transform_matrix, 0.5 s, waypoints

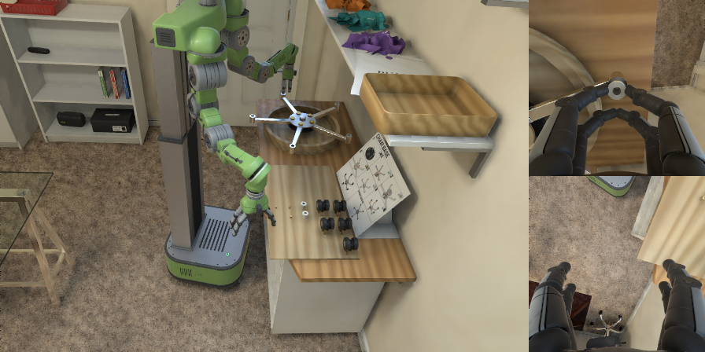R 325 -512 975, 0 0 -100, 86 52 0, 126, tips 18 -74 147, 18 74 147, -18 74 147, -18 -74 147. L 311 670 898, 1 3 -100, -12 99 3, 18, tips 19 16 146, 18 -17 146, -18 -5 141, -18 5 141. Base. Camera 444 -1398 1978, -8 75 -65, 98 16 7
right matrix: -0.517 0.856 -0.001 0.325 0.856 0.517 0.000 -0.512 0.000 -0.001 -1.000 0.975; gripper: 0.126; thumb: 0.018 -0.074 0.147; index: 0.018 0.074 0.147; middle: -0.018 0.074 0.147; ring: -0.018 -0.074 0.147
left matrix: -0.992 -0.122 0.007 0.311 -0.122 0.992 0.034 0.670 -0.011 0.033 -0.999 0.898; gripper: 0.018; thumb: 0.019 0.016 0.146; index: 0.018 -0.017 0.146; middle: -0.018 -0.005 0.141; ring: -0.018 0.005 0.141
base: 0.000 0.000 0.000

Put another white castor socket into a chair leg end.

right matrix: -0.517 0.856 -0.002 0.326 0.856 0.517 0.001 -0.511 0.002 -0.001 -1.000 0.975
left matrix: -0.993 -0.122 -0.001 0.312 -0.122 0.993 -0.004 0.672 0.002 -0.003 -1.000 0.896; gripper: 0.003; thumb: 0.019 -0.002 0.137; index: 0.017 0.010 0.134; middle: -0.018 0.008 0.134; ring: -0.018 -0.008 0.135
